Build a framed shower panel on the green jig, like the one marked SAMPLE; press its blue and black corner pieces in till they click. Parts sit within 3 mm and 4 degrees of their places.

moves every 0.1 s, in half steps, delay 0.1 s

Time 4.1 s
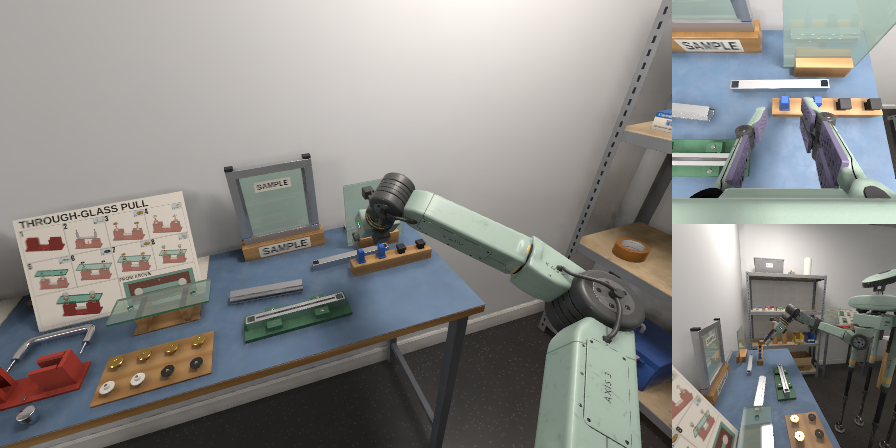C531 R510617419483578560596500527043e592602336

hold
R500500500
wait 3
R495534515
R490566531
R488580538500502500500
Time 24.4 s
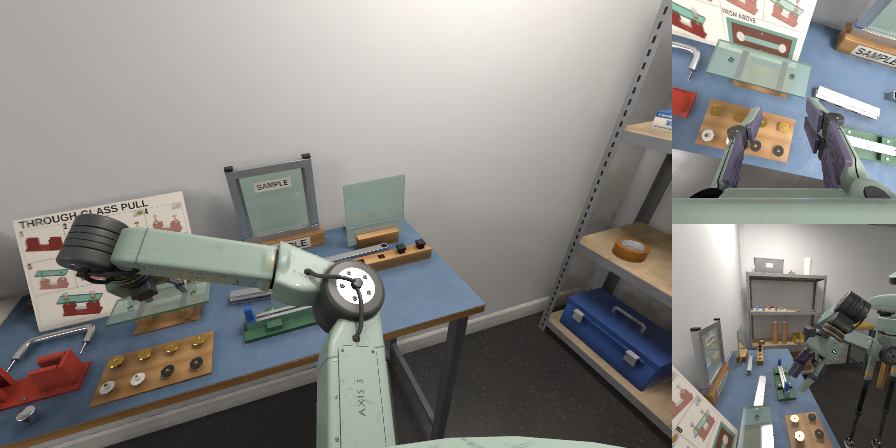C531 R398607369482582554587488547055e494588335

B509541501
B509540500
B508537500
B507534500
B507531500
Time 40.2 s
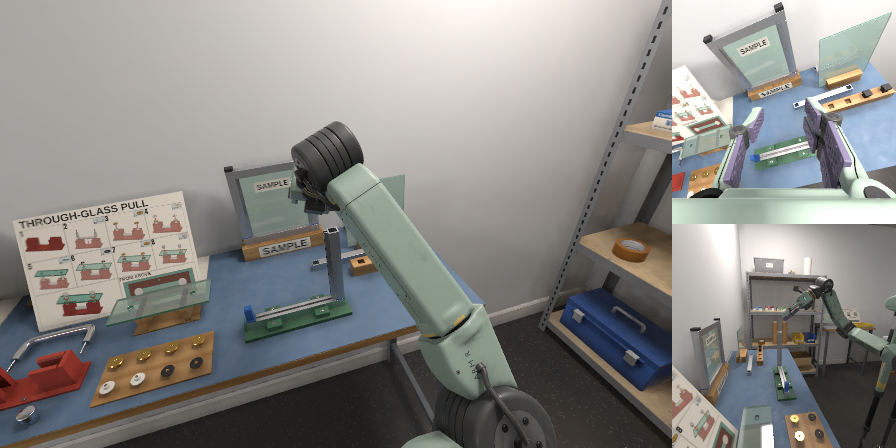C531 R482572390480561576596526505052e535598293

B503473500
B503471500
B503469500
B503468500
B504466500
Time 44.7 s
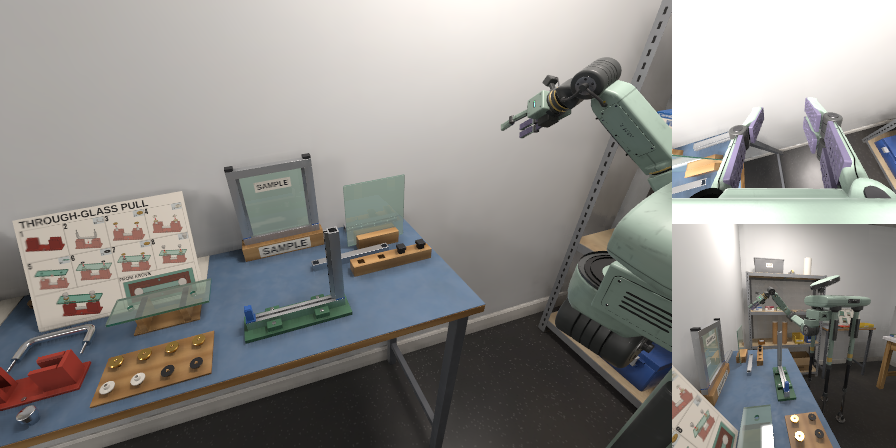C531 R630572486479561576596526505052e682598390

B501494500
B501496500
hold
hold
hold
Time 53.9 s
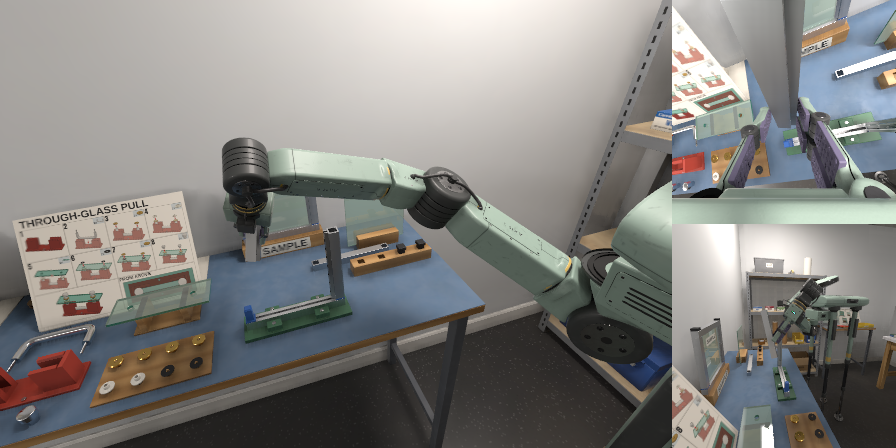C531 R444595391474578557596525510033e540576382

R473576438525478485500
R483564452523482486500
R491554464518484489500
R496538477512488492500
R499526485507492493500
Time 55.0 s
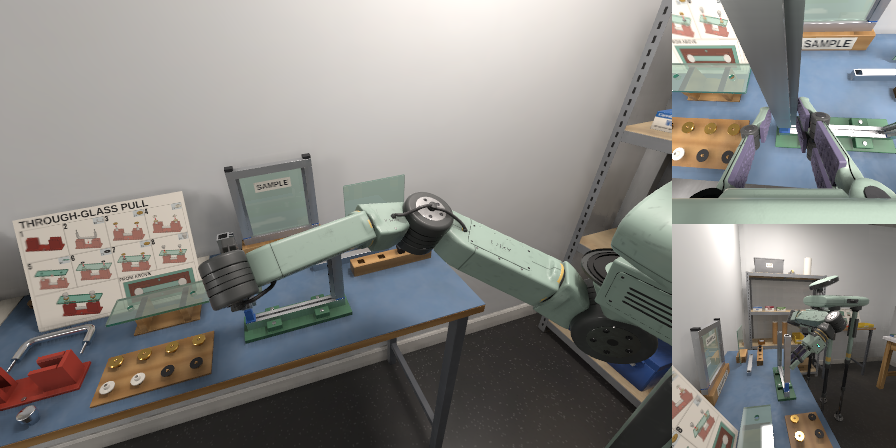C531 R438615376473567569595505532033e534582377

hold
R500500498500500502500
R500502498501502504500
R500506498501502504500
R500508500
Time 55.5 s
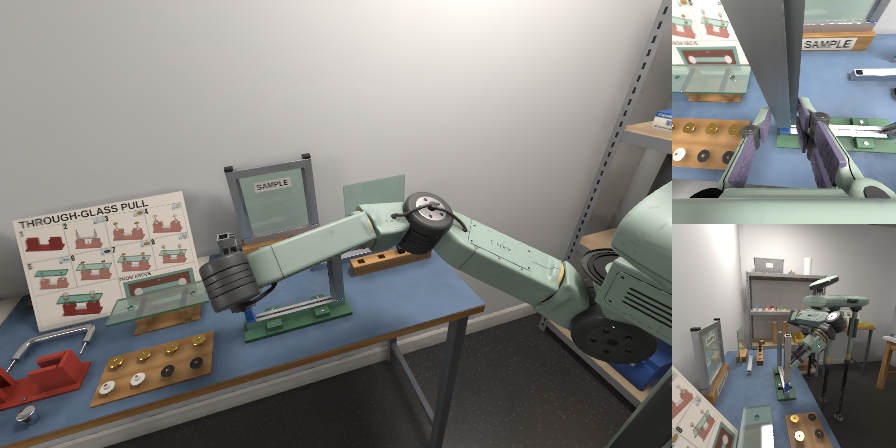C531 R438615376473566570595506531033e534582377

R500510500
R500512500
R500512500
R502510500
R502510500
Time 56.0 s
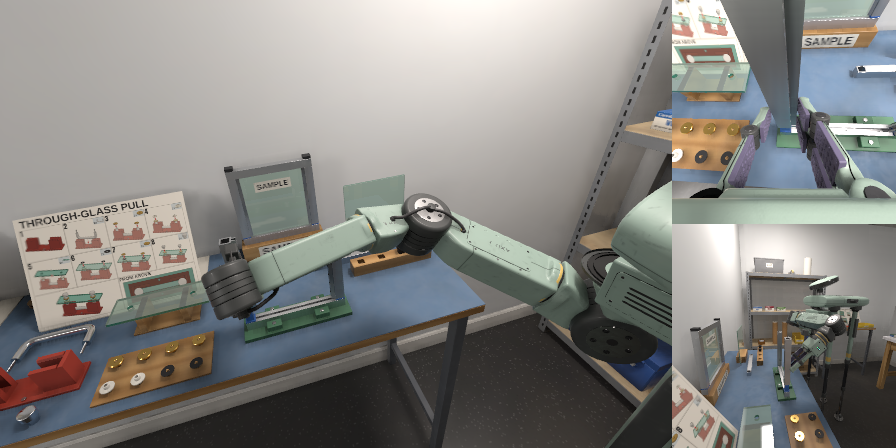C531 R438618376472566570595507531033e534584378

R500510500
R500512500
R500512500
R500510500
R500510500
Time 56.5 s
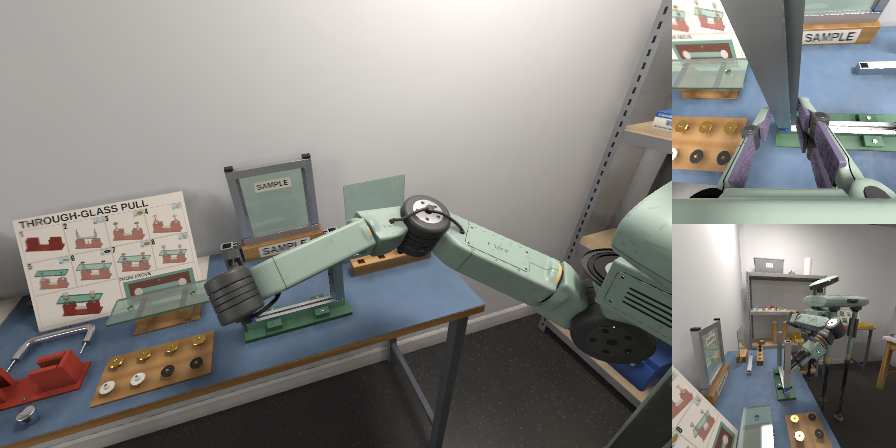C531 R438621376472566570595507531033e533585379

R500510500
R500510500
R500510500
R500510500
R500508500500500502500
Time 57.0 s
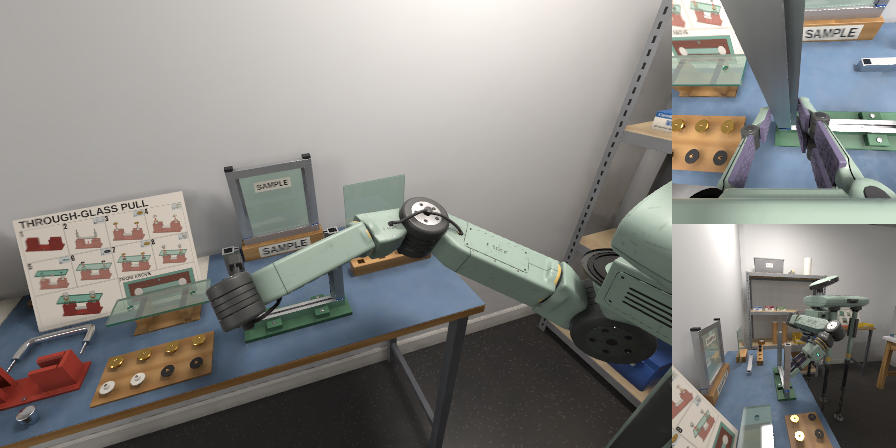C531 R438624376472566570595507531033e533586379

hold
hold
hold
R500502500500500500516
hold
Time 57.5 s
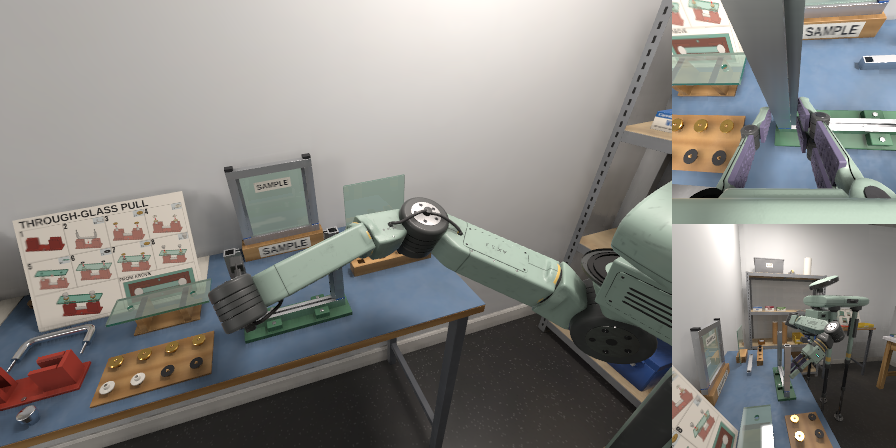C531 R438625376472566570595508531033e533587380

hold
hold
hold
hold
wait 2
R512476462
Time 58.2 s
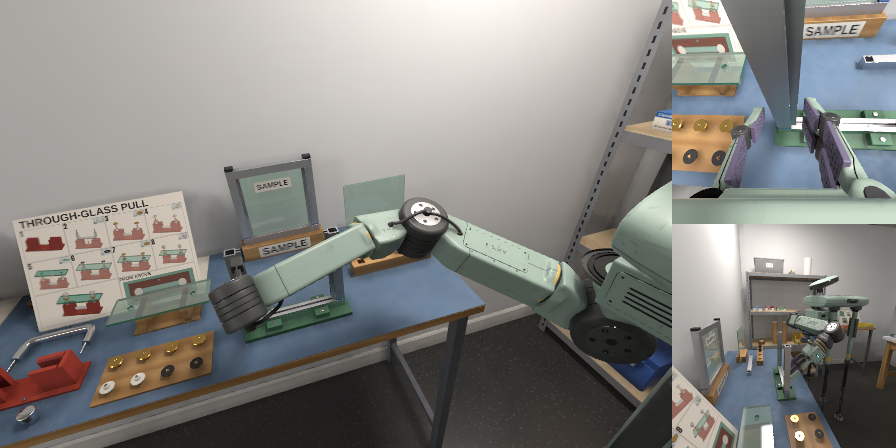C531 R438625376472566570595508531049e533587380

R522452431500498500485
R528434440502488500500
R531428477502478498500
R541422508500470498500e554456559
R555416521500466498500e563472584
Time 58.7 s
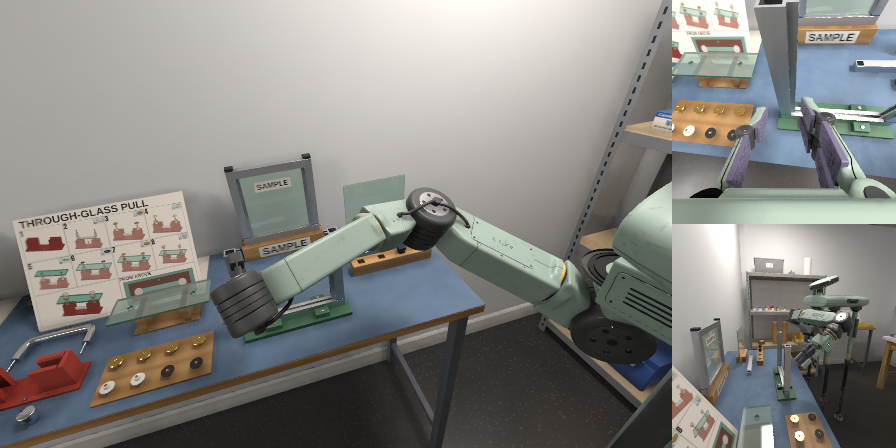C531 R445611366464565566590507542035e540577383

R563422535500466498500e572484591
R566428548500466498500e573500594
R568436558500468498500e582508593
R571442567500472498500e589504585
R570450569502474498500e595506578
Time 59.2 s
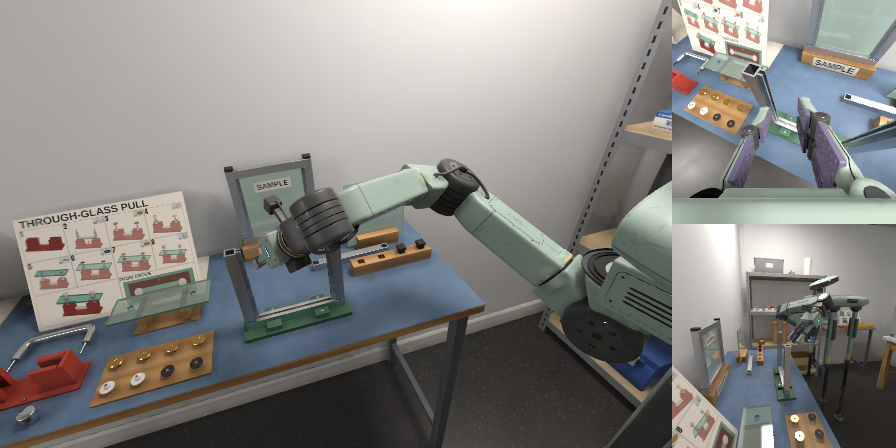C531 R460593375447566554575506566034e556576403

R571456573502474498500
R571462577500474498500
R568466579500474498500
R568470580500474498500
R568474580500476500500
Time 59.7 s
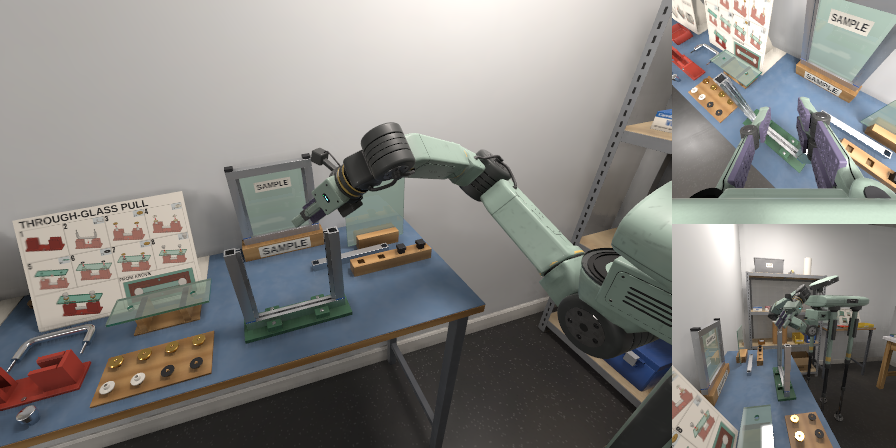C531 R481581396435565539554505584034e587582424

R569478585500476500500
R567482584500476498500
R565486586500474498500
R564488588500474498500
R564492588502476498500
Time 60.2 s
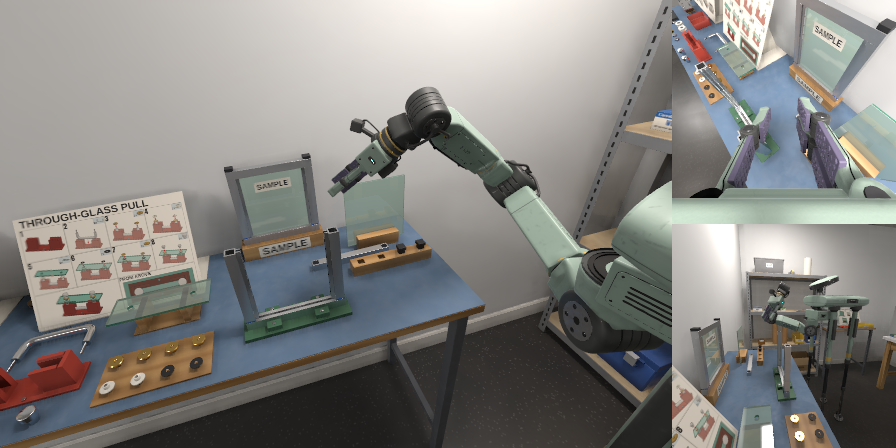C531 R497576416429566524536504593034e604593431

R562496588502476500500
R560502589500474500500
R557508593500472498500
R553514592502472498500
R553520592502470498500
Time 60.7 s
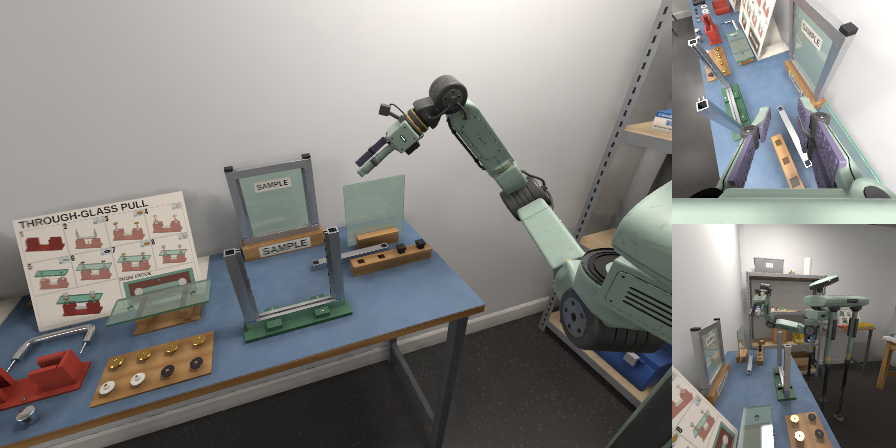C531 R514575440425566507512504599034e617605433

R547530591502470498500
R538536585502470498500e489520502
R528540575502472498500
R519540559500474498500
R510534541502480498500
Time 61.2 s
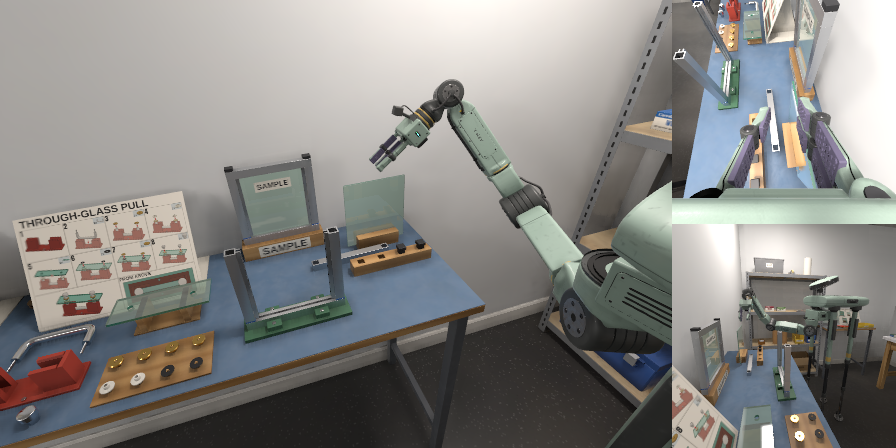C531 R526584465427566485482502598034e616611434

R505526527502486498500
R502514513
hold
hold
hold
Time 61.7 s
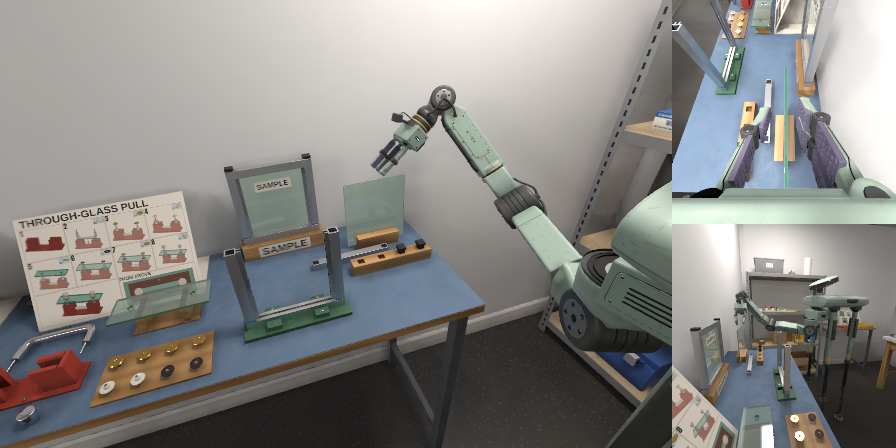C531 R527589470429567479473502596034e614611434

hold
R488524500
R478548498
R474560495
R479552494
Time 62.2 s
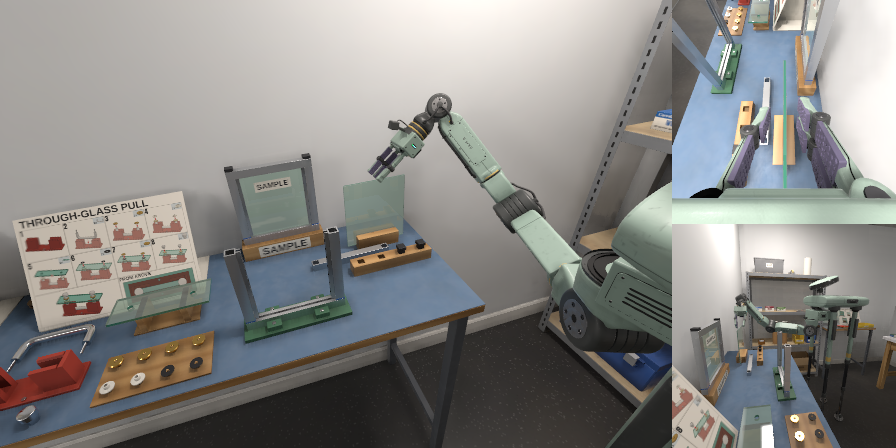C531 R523597469429567479473502596034e614617434

R483542495
R486530497
R492516498
hold
hold
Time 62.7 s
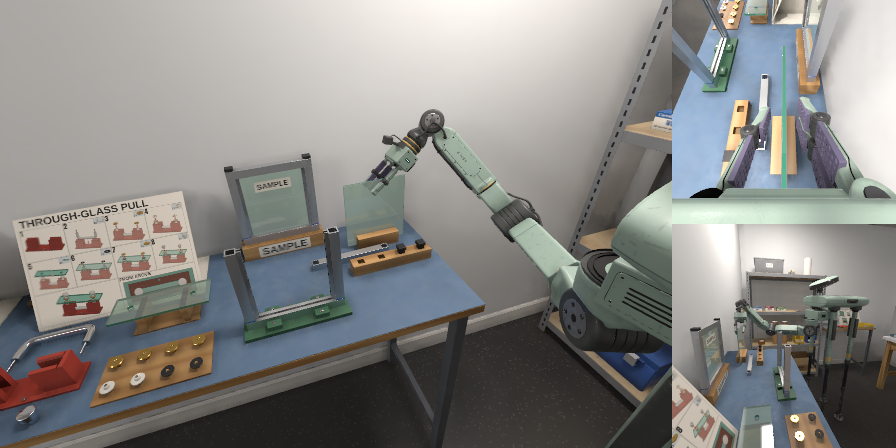C531 R520604468429567479473502596034e614622434

R502500500500500500466
hold
R500500500
hold
hold
hold
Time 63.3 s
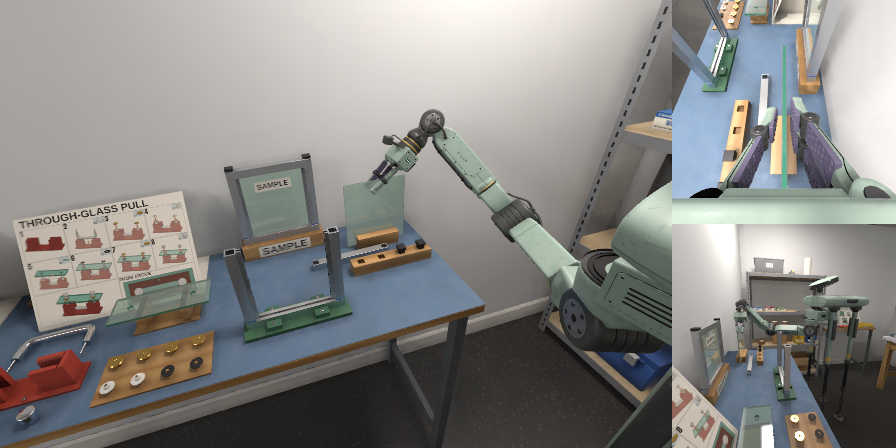C531 R521604468429567479473502596008e614622434

hold
hold
hold
hold
R500484500
R500466500
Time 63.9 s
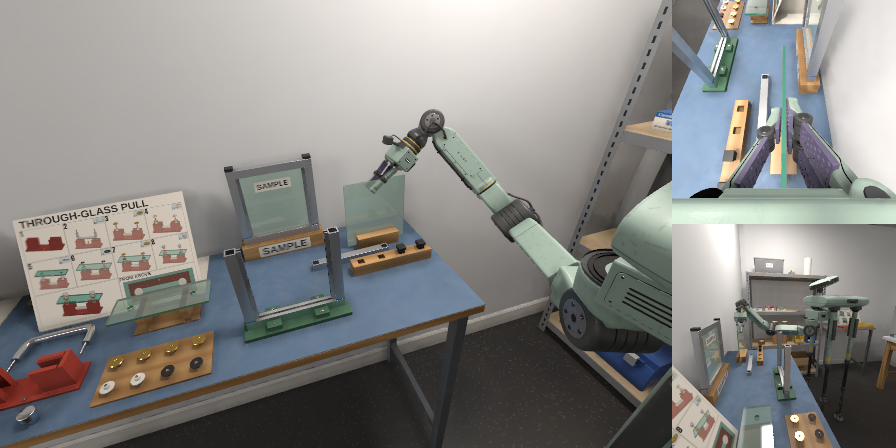C531 R521604468429567479473502596005e614621434

R500444500
R499432496
R486420479
R470416457e469454494
R457418439e465456493
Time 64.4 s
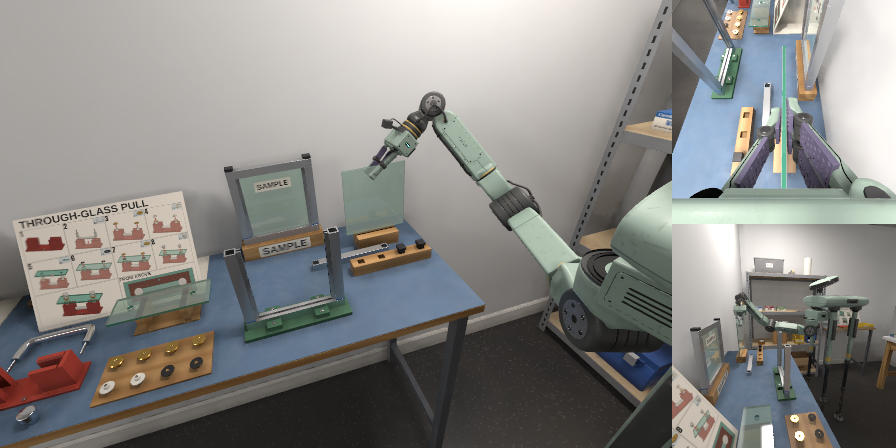C531 R518588466429567479473502596005e609608434

R452424432502500502500
R450432431
R447432428
R449438429
R447438425
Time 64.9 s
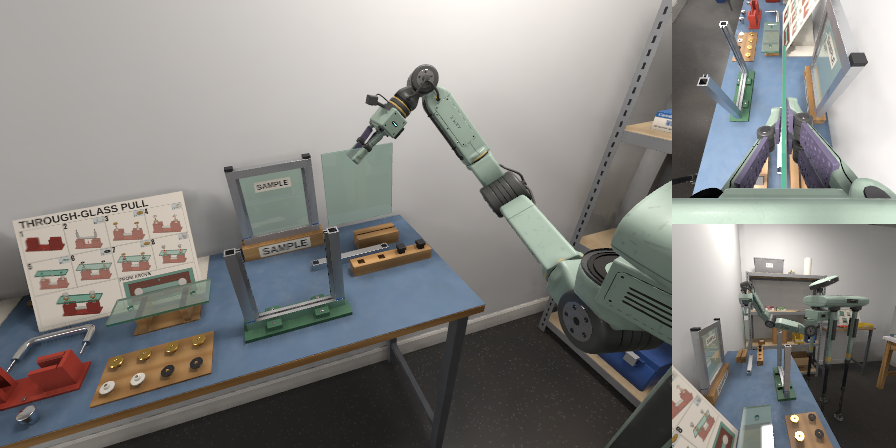C531 R506571450429567480474501596005e601598432

R446442424
R446444424
R446446424
R446448422e449460470
R444452422
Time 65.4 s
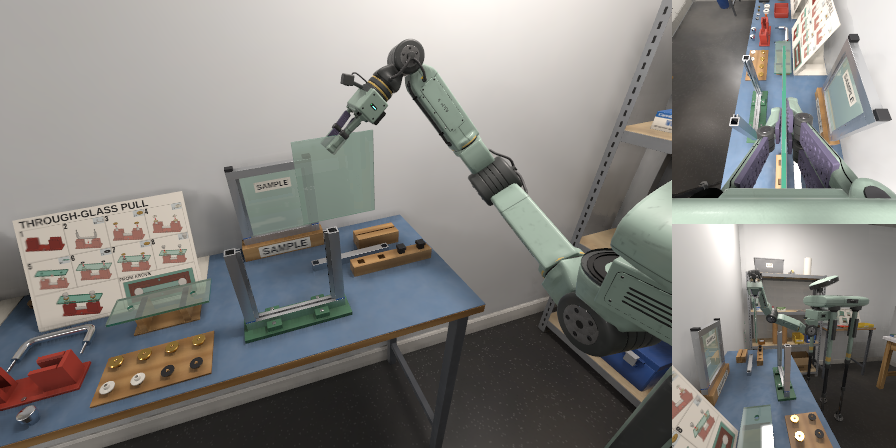C531 R491556429429567479473501596005e589585426

R442454421
R442456419
R443460418
R441466417502500500500
R442472419
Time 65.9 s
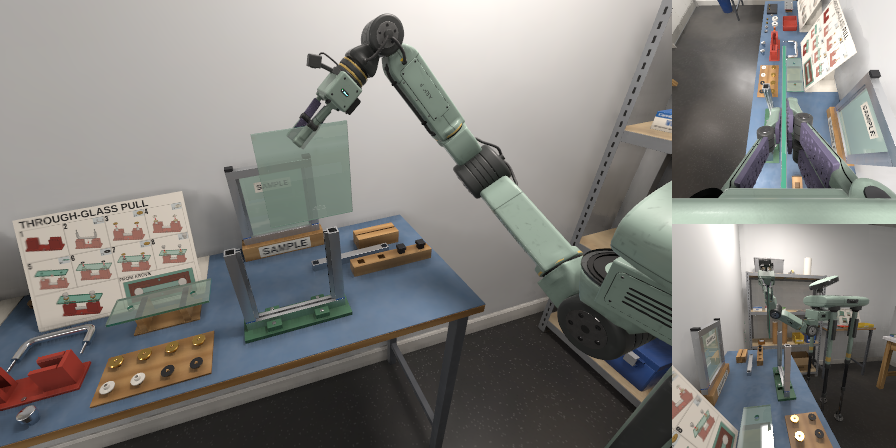C531 R476545408429567479473501596005e575574415

R451486429
R460500443
R473510460502500502500
R484514477
R494508489
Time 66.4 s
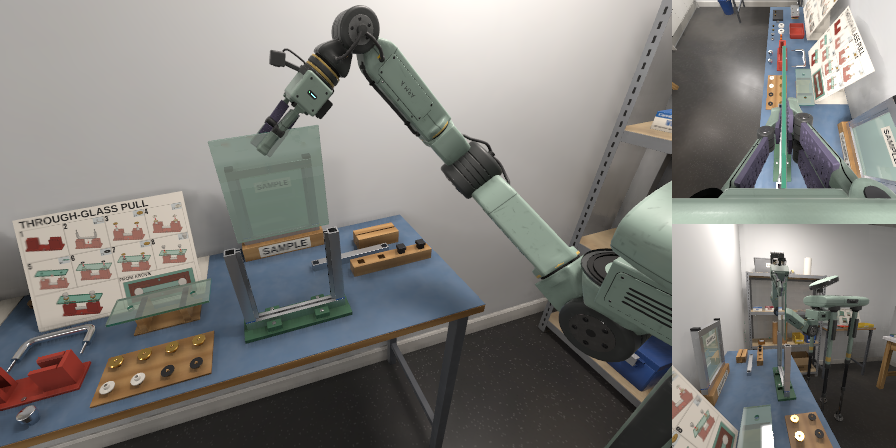C531 R462543390428567481474500596005e566570407

hold
R502498500
hold
R502498500
hold
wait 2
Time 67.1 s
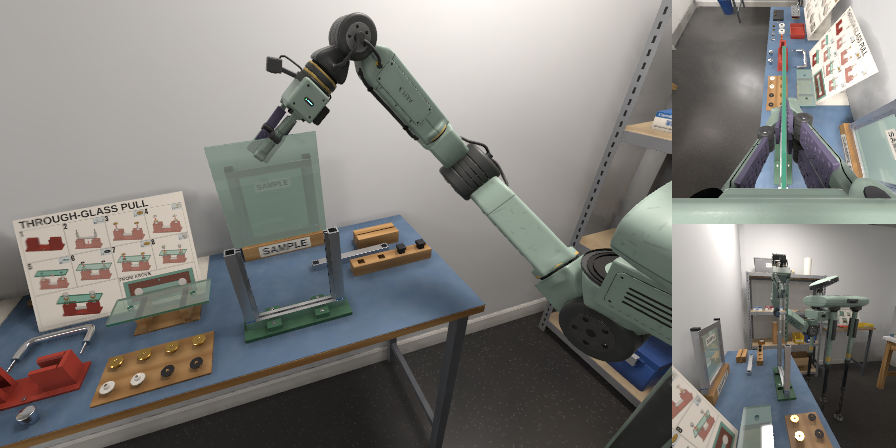C531 R462544389428567480473500596005e566571407

hold
R502498498
R504500499498500502500
R506502501497500504500e504514513
R509502504499500506500e505520517
R510502502e509518516
R510500502500500502500e510506510
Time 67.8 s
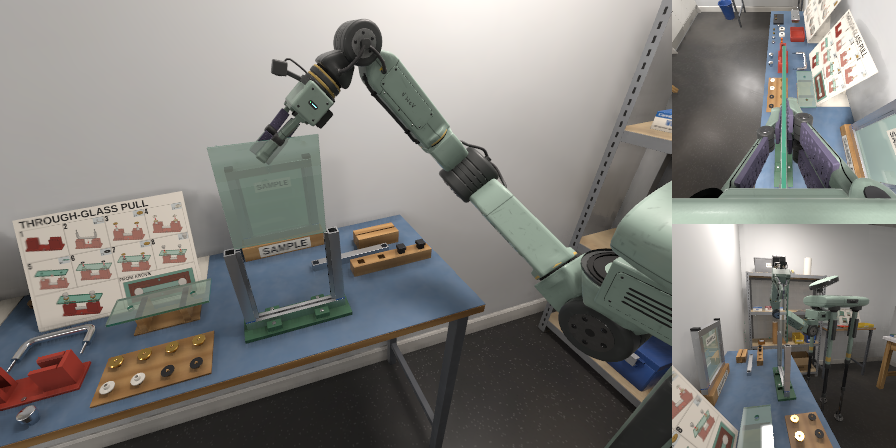C531 R463545389426565480474500596005e567574410

R508500500
R502504500500500498500
R496504499501500496500
R493504497501500496500
R493506497
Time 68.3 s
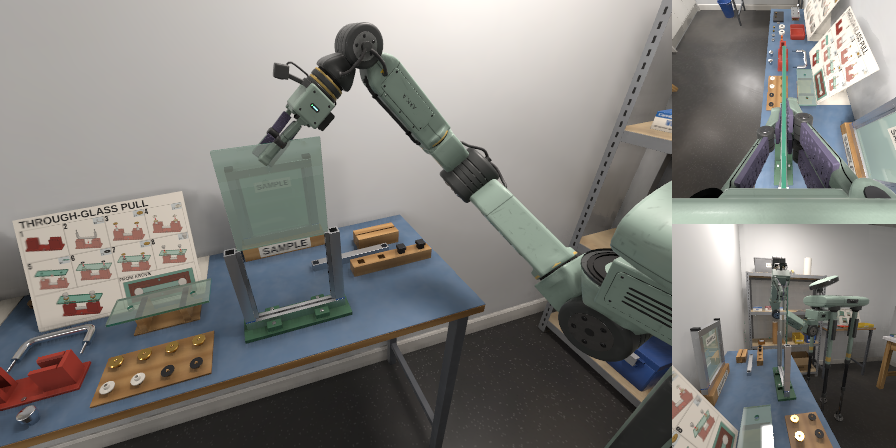C531 R463547389428566480473500596005e567574410

R494506499500500498500
R498502500
hold
hold
hold
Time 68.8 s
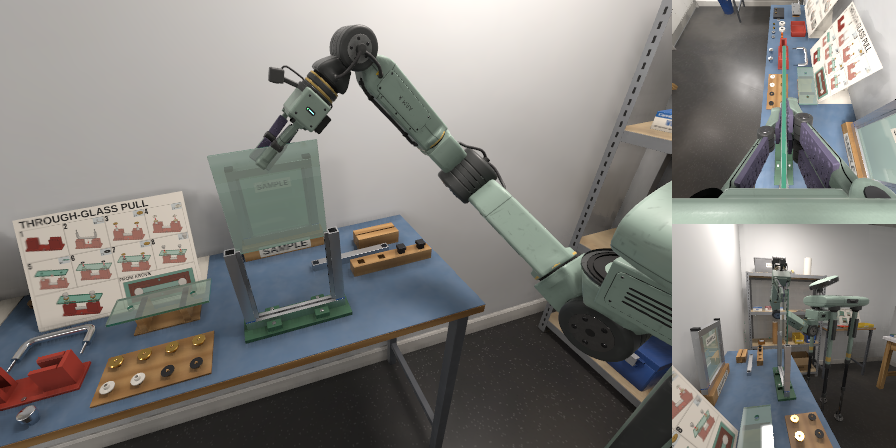C531 R462548389428567480473500596005e566574410

hold
R502520498
R502546498
R500568502
R502578502
R502584498
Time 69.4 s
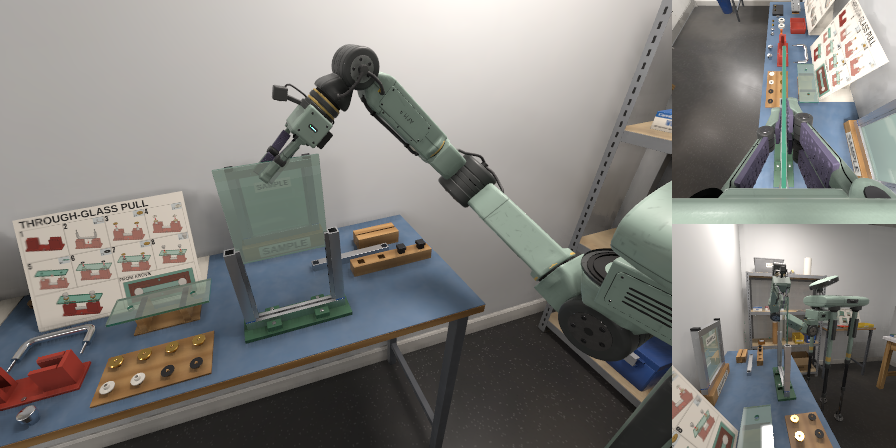C531 R462557389428566480474500597005e569581415

R502584498e512560531
R500582500
R500584500
R502578500
R502572498
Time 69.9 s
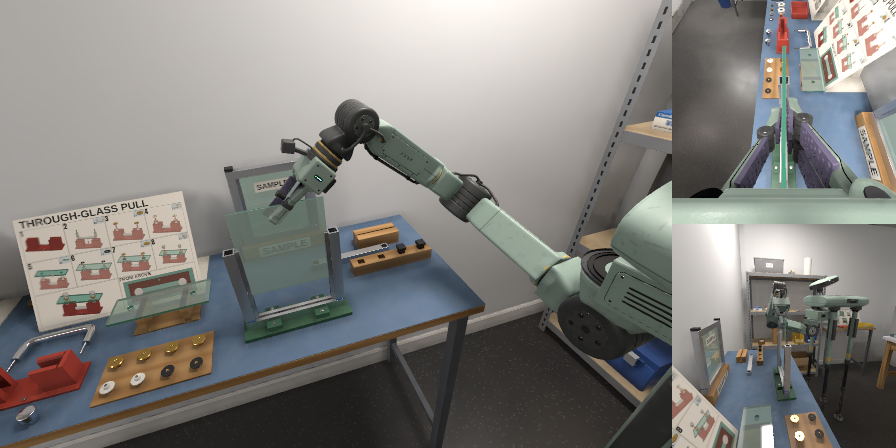C531 R462581389428567480474500596005e573596423

R502560498
R500548498
R500532500
R502520500
R502512498
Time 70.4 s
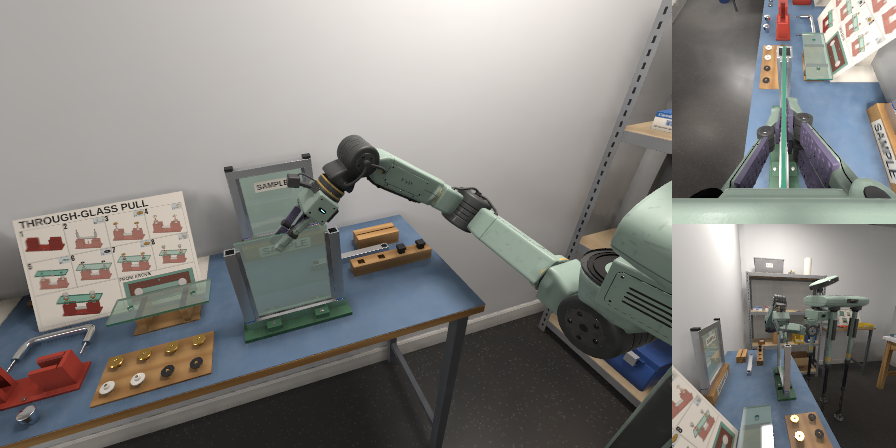C531 R462596389428567480473500596005e576606427

R500510500
R500502500
hold
hold
R500500500500500500530
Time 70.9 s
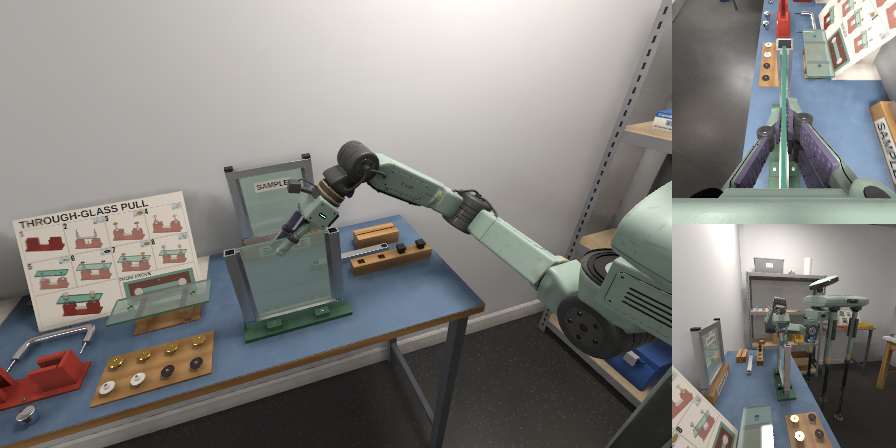C531 R462599389428567480473500596005e577607427

hold
R502500500
hold
hold
hold
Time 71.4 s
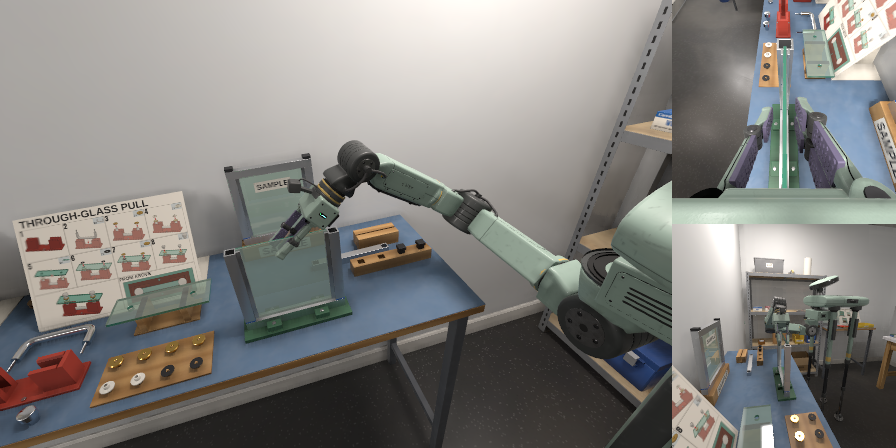C531 R462599389428567480473500596033e577607427

hold
hold
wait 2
R508456502e495480495
R515414507500500500506e490450488
R524416521501500496500e498446489
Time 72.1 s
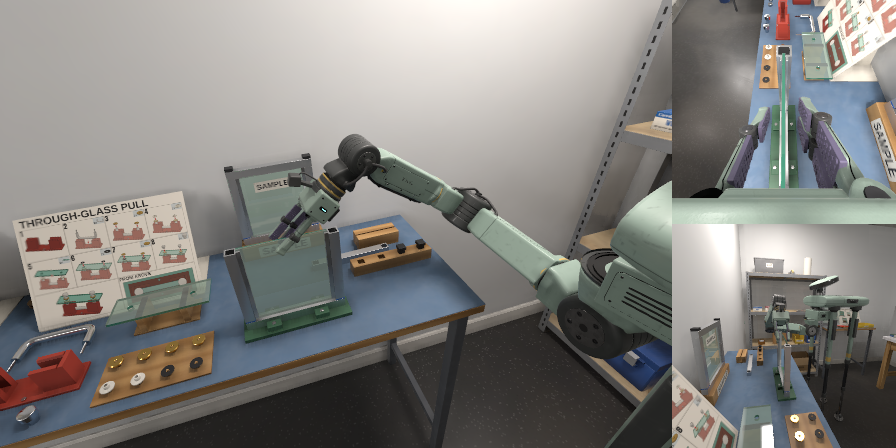C531 R463593389428567480473500596036e576606427

R533442541501500494500e509460496
R542474565502500492500e527484507
R552492579503498493500e538502516
R555508582503498494500
R555522582501500494500
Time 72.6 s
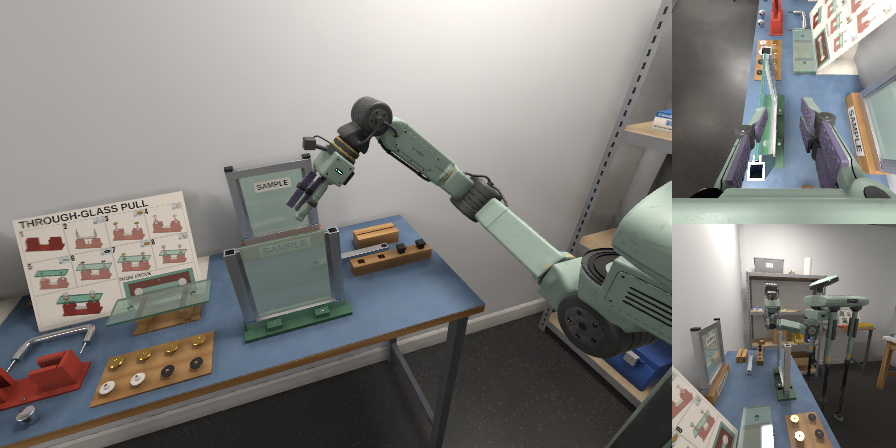C531 R476583406433571481473500596042e584599429

R554534580501500494500
R554540580501500494500
R551546573501500494500
R549554573501500494500
R544562568501498494500
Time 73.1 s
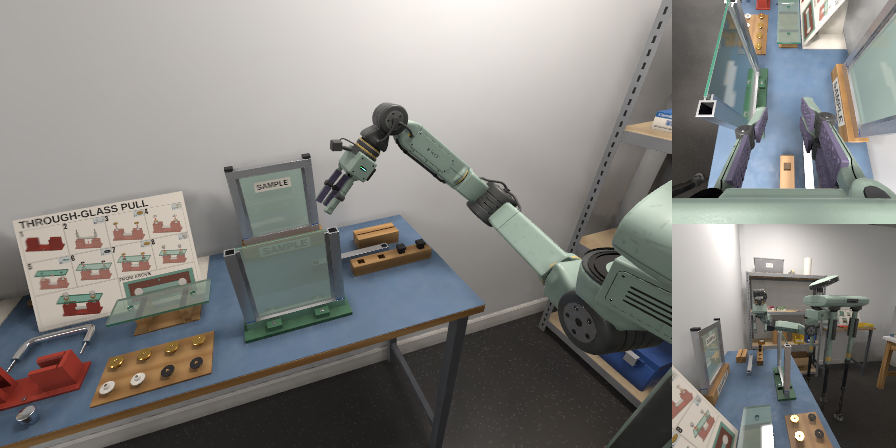C531 R490594427436575481473500596042e597608433

R543570563501498494500
R539576559503500494500
R537580552503500494500
R528584542501500494500e524556501
R524588535501500494500e523558498
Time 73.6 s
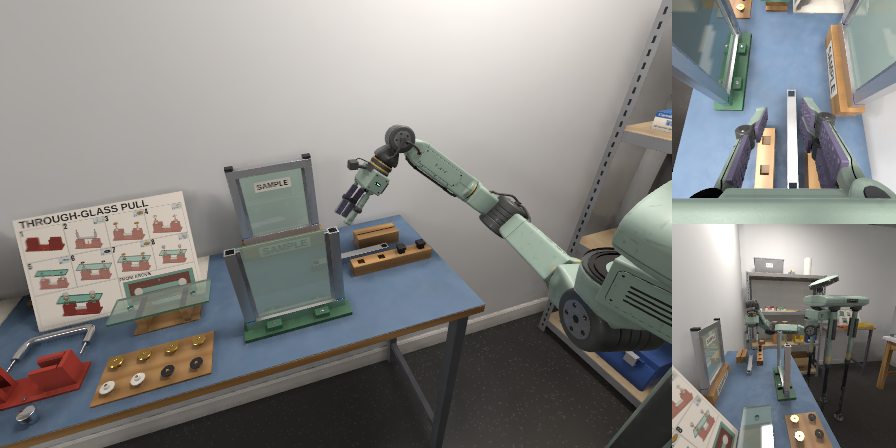C531 R499612441439578482472500596042e606618434

R517578526
R513564517501500496500
R506548509
R503536507
R502518502500500498500
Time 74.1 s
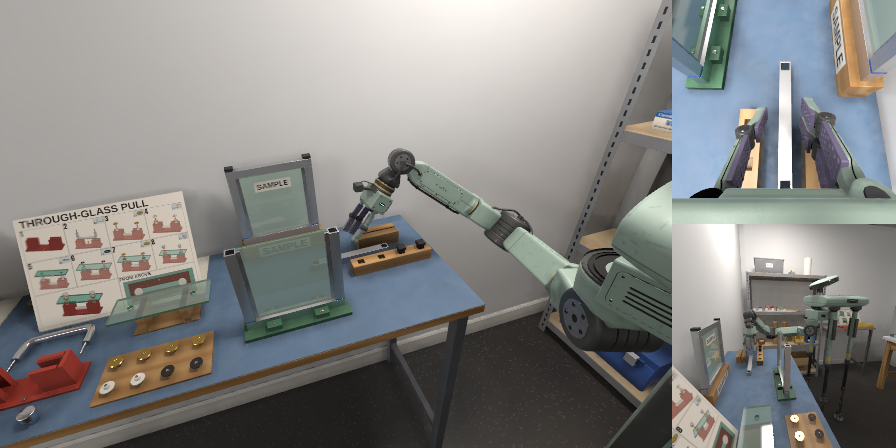C531 R503630446442579482471501596042e611630434

hold
hold
R500500500
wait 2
R490526498
R478552496502500500500
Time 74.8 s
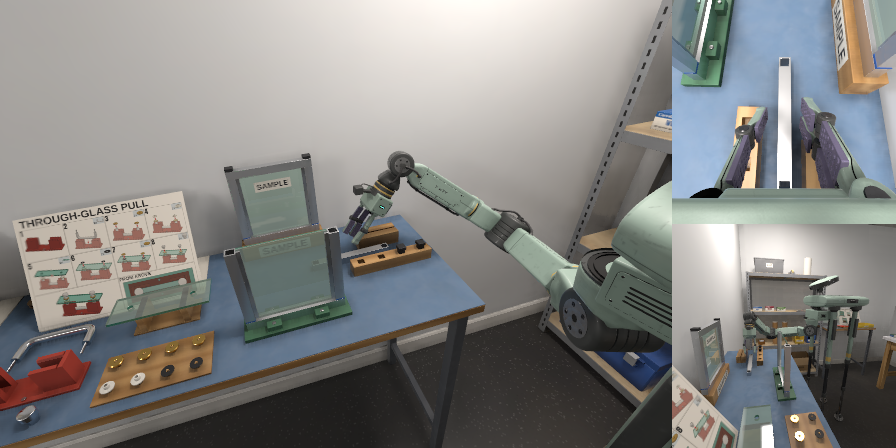C531 R503632446442580482472501596042e611632433

R474562495
R479556494
R483544495
R487532495
R492516498
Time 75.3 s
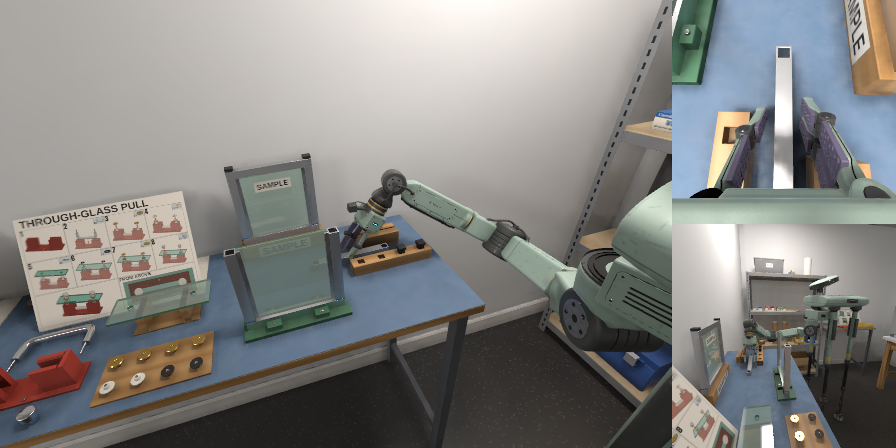C531 R497646445442580483471500596042e609639432

R498506500
hold
R500500500500500500460
R500498500500500500460
R500498500500500500460
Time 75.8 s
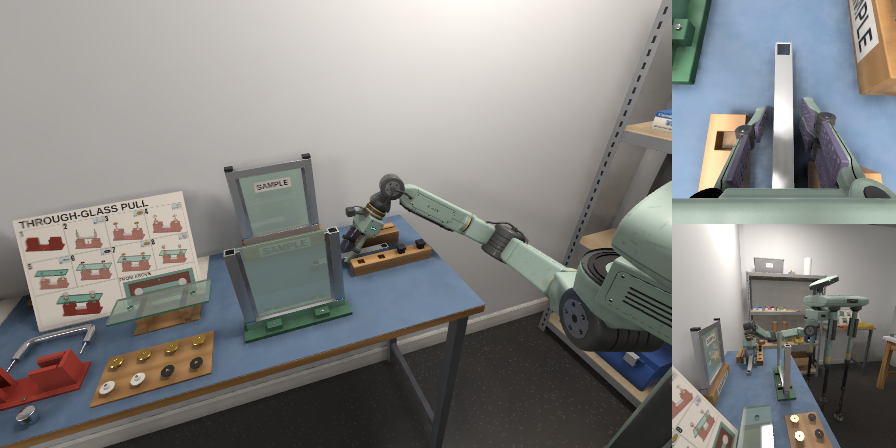C531 R496648445442580483471500596040e609639432

R500500500500500500462
hold
hold
hold
hold
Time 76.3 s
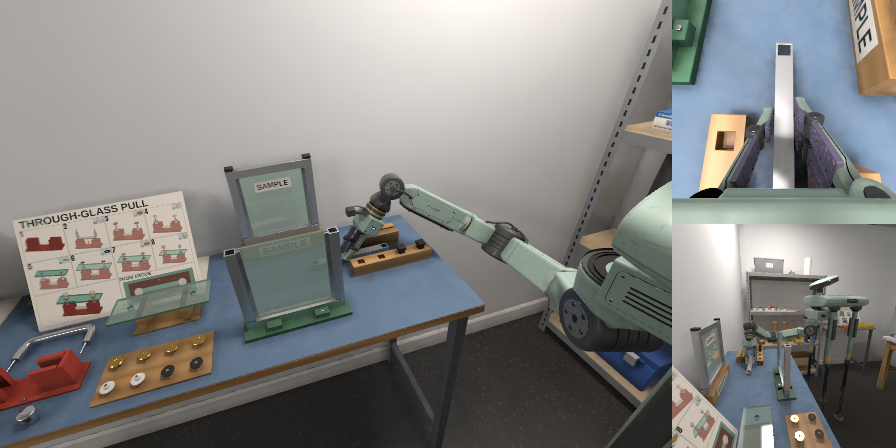C531 R497647444442580483471500596024e609639432

hold
hold
R500468500
R500434498
R492408488
R485398475e468440508
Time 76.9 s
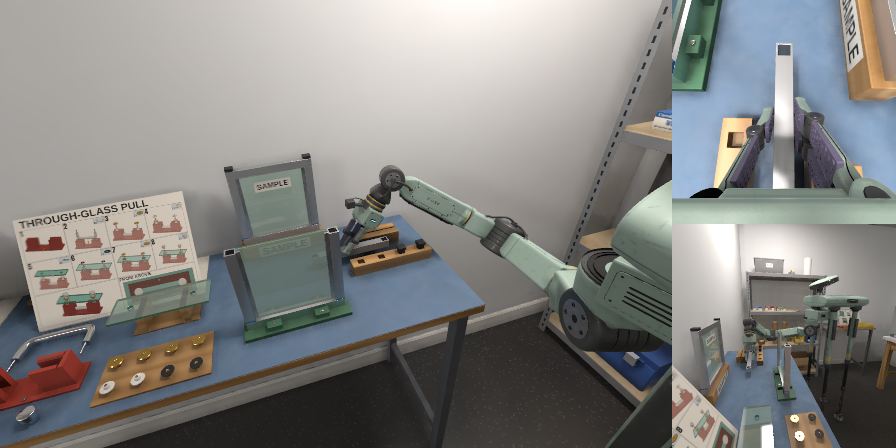C531 R496636444442580483471500596024e607631433

R477400463e458442504
R470402453e459440500
R466408446500502500500
R461412441
R457416437
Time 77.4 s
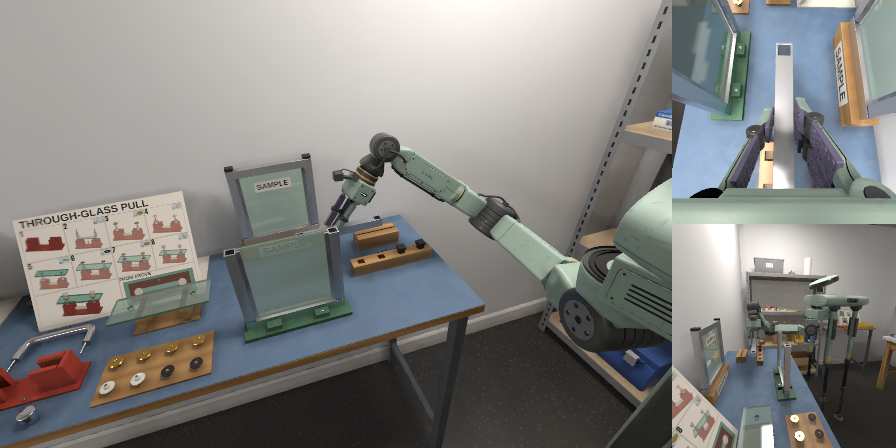C531 R489612433443580483472500596024e598618434

R458422435
R455426428
R451428425
R450434423
R448438421500502502500
